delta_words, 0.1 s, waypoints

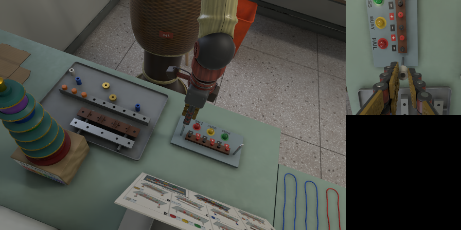R 127 595 369, -1 100 1, -33 1 -94, 15. Base. Camera 743, 11 84 53, 99 -13 0

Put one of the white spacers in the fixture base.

R down 6 tipaway 0 close 15 B501501500
